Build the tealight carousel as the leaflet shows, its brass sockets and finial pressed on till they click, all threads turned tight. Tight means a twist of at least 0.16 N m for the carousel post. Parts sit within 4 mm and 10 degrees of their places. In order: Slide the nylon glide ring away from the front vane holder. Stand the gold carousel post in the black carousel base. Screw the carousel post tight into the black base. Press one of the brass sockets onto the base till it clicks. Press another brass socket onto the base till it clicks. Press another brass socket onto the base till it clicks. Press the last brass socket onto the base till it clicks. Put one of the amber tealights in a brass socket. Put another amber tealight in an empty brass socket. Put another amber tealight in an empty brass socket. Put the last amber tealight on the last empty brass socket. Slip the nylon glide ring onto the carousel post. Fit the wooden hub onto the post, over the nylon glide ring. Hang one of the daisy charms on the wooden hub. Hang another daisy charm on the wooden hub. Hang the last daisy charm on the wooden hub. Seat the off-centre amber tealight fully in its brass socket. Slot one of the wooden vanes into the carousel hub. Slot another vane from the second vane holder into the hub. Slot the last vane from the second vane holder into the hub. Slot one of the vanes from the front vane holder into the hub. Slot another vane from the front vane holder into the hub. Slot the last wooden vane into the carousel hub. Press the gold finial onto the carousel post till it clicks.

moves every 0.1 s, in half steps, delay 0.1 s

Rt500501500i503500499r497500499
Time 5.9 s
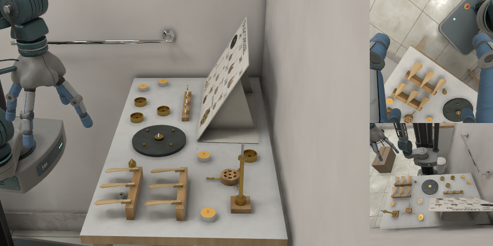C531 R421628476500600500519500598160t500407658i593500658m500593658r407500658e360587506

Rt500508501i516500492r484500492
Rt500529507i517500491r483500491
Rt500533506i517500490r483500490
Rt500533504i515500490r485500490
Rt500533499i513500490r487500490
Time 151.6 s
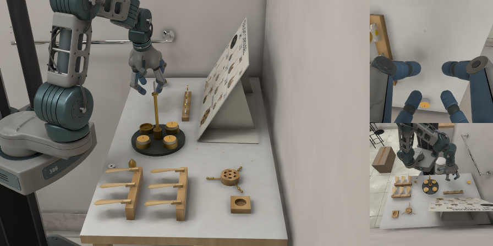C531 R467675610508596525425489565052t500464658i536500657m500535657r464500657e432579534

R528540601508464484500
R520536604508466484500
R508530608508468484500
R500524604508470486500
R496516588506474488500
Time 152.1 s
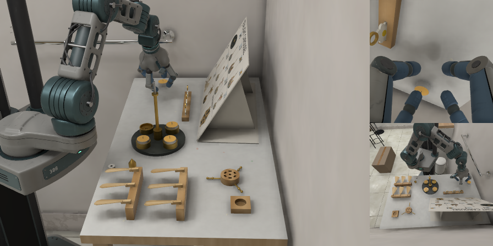C531 R471685637510594534408496538052t500464658i536500657m500535657r464500657e440588556

R497510562504482490500
R499504530
R502500508
hold
hold
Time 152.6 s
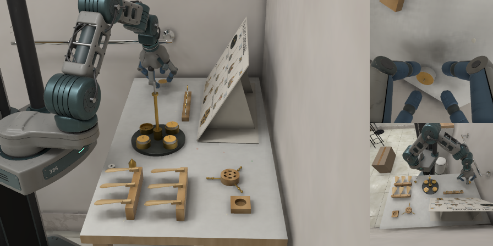C531 R471687649511592537404500528052t500464658i536500657m500535657r464500657e441592566

Rt500501500i496500500m500499500r497500500
Ri493500501
Ri484500494
Ri484500494
Ri484500493
Ri485500492
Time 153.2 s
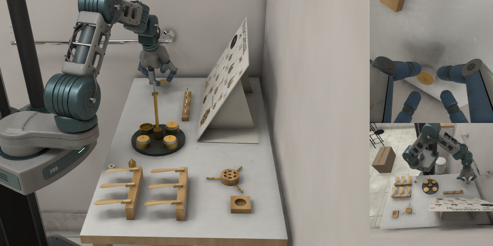C531 R471687649511592537404500528050t500465658i523500654m500535657r461500658e441592565

Ri485500491
Ri486500491
Ri486500490
Ri487500489
Ri488500489
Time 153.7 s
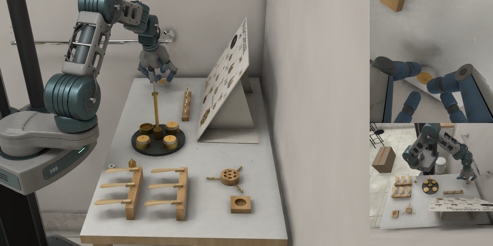C531 R471687649511592537404500528050t500465658i502500642m500535657r461500658e441592565

Ri489500488
Ri490500489
Ri491500490
Ri492500492
Ri494500494
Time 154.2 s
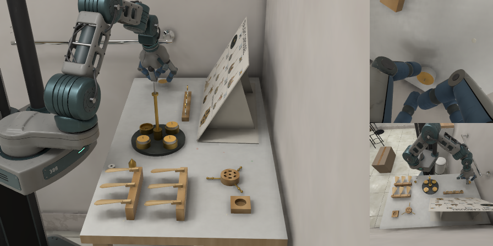C531 R471687649511592537404500528050t500465658i486500626m500535657r461500658e441592565

hold
hold
R502512512
R505524526502498500500
R507528530
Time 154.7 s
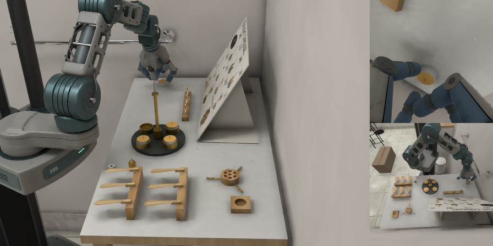C531 R471688649511592537404500528050t500465658i480500621m500535657r461500658e441593566

R508524522
R506518518
R506516516e506522514
R504510510
hold
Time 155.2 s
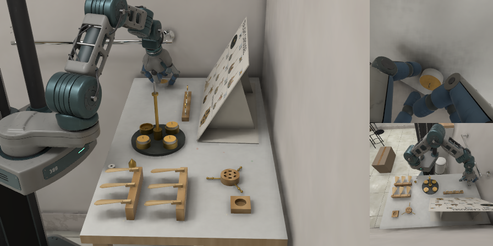C531 R473694656510592538404500527050t500465658i480500621m500535657r461500658e443598573

hold
Rt500510500m500492501
hold
Rt500509500m500491500
hold
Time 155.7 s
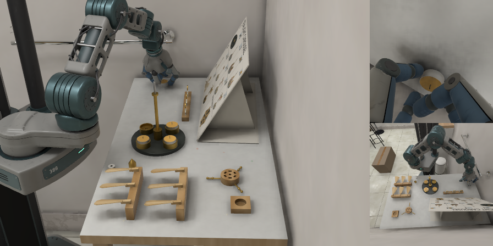C531 R473694656511592538404500527038t500472658i480500621m500530658r461500658e443599573

Rt500503500m500493499
Rt500505499m500489498
Rt500506498m500487497
Rt500508497m500485495
Rt500509496m500485494
Rt500510494m500486494
hold
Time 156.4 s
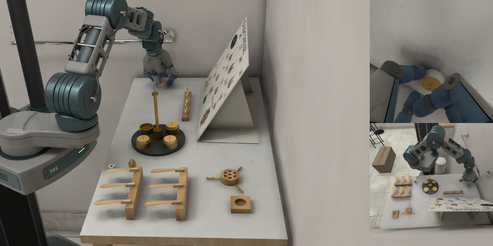C531 R473694656511592538404500527032t500475658i480500621m500526659r461500658e443599573

hold
hold
R498492488
R499482474
R499478450
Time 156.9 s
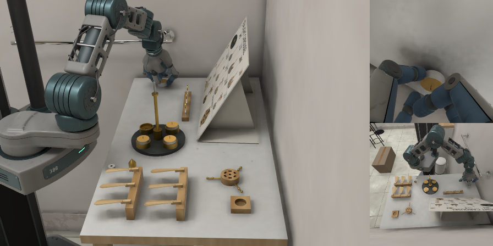C531 R473693654511592538404500527032t500476656i480500621m500527659r461500658e443598572

R499482432
R499496430
R499510438498500500500
R499520462
R500522482
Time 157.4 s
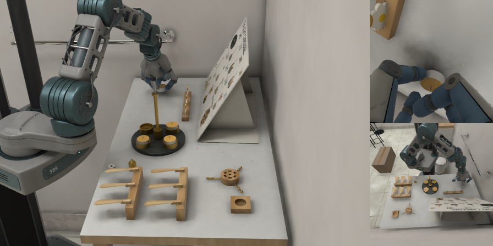C531 R473692639511592538404500528032t500476656i480500621m500527659r461500658e441592560

R500514496
hold
hold
Rt500500501m500499499
R500496500t500499500m500500501
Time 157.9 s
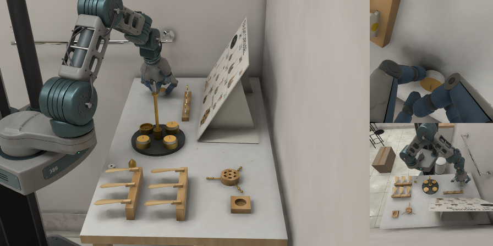C531 R472694638511592538404500527032t500475656i480500621m500527659r461500658e442593559

R500472500t500498500i502500501m500502500r498500500
R500446500498502500500t500497499i504500502m500504500r495500500
R500448502492508502500t500492500i520500516m500511498r493500500
R500468504484514508500t500492500i533500526m500509498r497500500
R500486506476518510500t500494501i537500528m500505499r502500500
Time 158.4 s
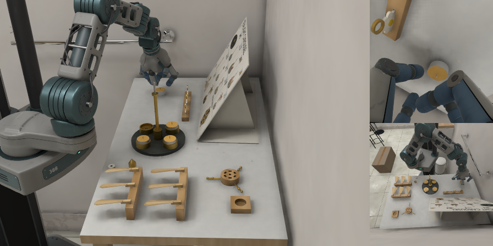C531 R472685637511594534405500531046t500469657i489500628m500534659r456500658e440590557

R502492504472520509500i533500521m500500499r507500500
R500494506470522509500i525500514r508500500
R500494506470522507500i517500507
R500496506476518506500i511500504
R500496504482514504500
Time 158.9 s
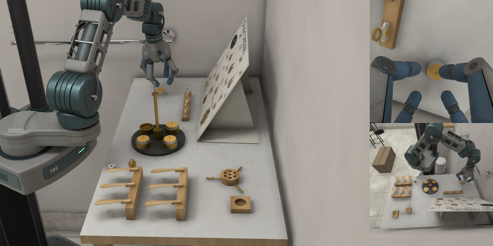C531 R473683638507599508412502548052t500465657i531500656m500536658r464500658e441592570

R500496502490508502500
hold
R500500498
hold
hold
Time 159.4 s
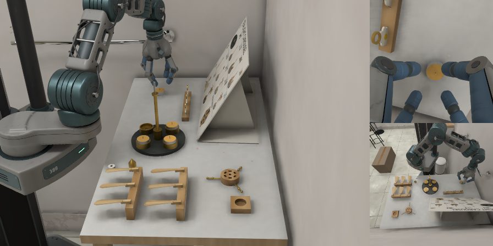C531 R472683638506600501415504552052t500465657i535500657m500536658r464500658e442594575

R494526500i501500500
R490552500500500498500
R492556498
R496542498
R500522498500500500500
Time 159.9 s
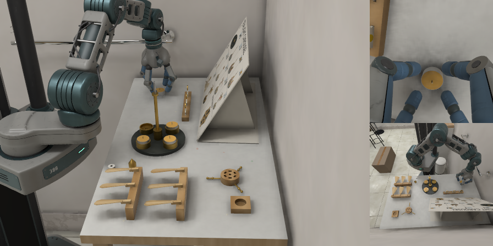C531 R471692638506600501415505552052t500465657i535500657m500536658r464500658e442596577

hold
hold
hold
hold
Rt500505500i496500500m500494500r505500500
hold
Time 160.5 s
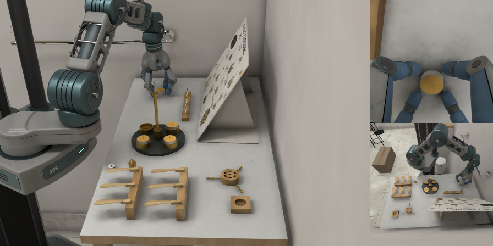C531 R471694638506600501415505552052t500465657i535500657m500536658r464500658e442597577

Rt500505500i496500500r505500500
Rt500505500i496500500m500494500r505500500
Rt500505500i496500500m500494500r505500500
Rt500505500i496500500r505500500
Rt500505500i496500501m500494500r505500500
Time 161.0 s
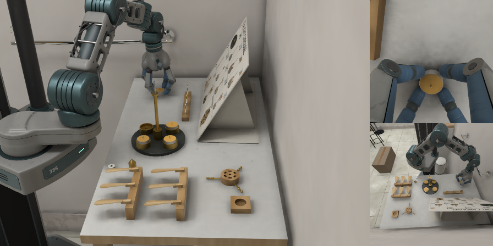C531 R471694638506600501415505552035t500473658i529500657m500528658r472500658e442597577

Rt500500499i496500501m500499500r501500500
Rt500499499i496500500
Rt500503499i498500499m500495498r504500499
Rt500507498i494500497m500490496r509500497
Rt500509497i492500496m500488495r512500495
Rt500508497
hold
Rt500507498i492500497r510500496
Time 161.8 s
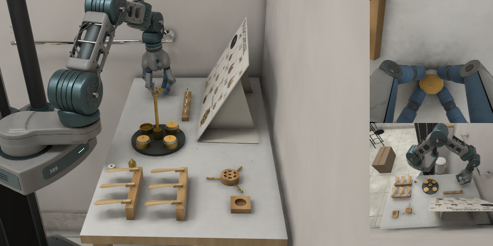C531 R471694638506600501415505552033t500475657i526500657m500526658r474500658e442597577

hold
R500488500
R500468500
R498460490500506500500
R499470470500514500500
R497480448500522502500
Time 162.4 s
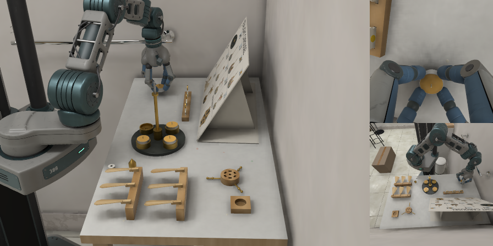C531 R471689638507600501415505553033t500475658i526500657m500526658r474500658e441595576

R497482430500528502500
R498480420500534502500
R496480418500536500500t500508497i490500496m500487495r512500495
R496480420500536500500t500509496i489500495m500486494r513500494
R496482420498536502500t500510496i488500495m500485494r514500494
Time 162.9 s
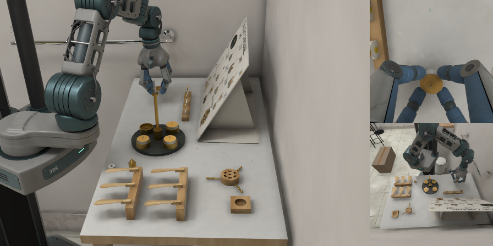C531 R470684620506600500432504573033t500475658i526500657m500526658r474500658e439587561

R498482422498536502500
R498482422500536502500
R493482424500536502500
R490484422498536502500
R488488422498536500500
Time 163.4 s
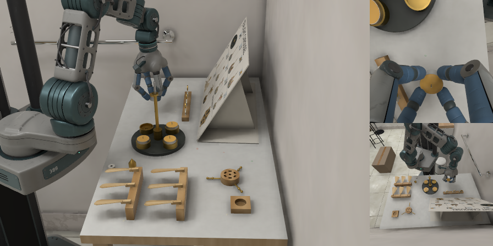C531 R469679599505600499460503592032t500475657i526500657m500526658r474500658e435581544

R486494422500536500500
R482500420500536500500
R478504420498536502500
R479508428498532502500
R485514444498524500500
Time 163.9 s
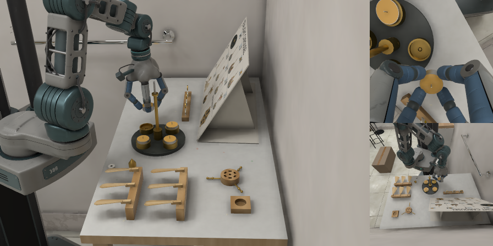C531 R465678578505600497492504600032t500475657i526500657m500526658r474500658e429576527

R495522460498516500500
R504534476
R508532486
R506516494
hold
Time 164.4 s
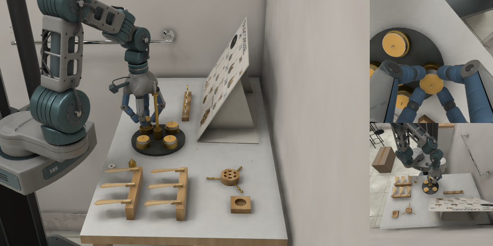C531 R464684568504600495505504600032t500475657i526500657m500526658r474500658e428576524

hold
R500500500
hold
R500504500
R500510498500498500500
R500512498
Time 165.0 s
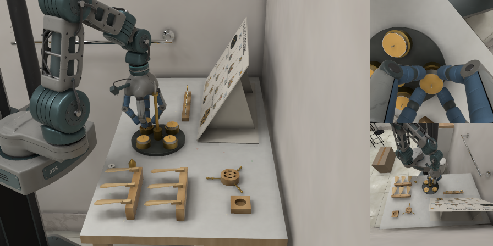C531 R464685568504600495505504600032t500475657i526500657m500526658r474500658e428576524

R500512500
R500512500
R500512500
R500508500
hold
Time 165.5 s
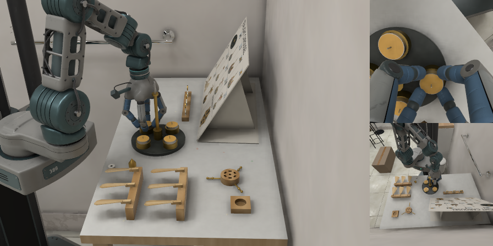C531 R464688568504600495504504600032t500475657i526500657m500526658r474500658e430577526

R500504498
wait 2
R500502500t500505498i493500497m499491497r508500497
R498494500t500501500i499500500m500498500r501500500
R490468508t500498500i502500500m500502500r498500500
R478438514t500496500i504500500m500504500r496500500
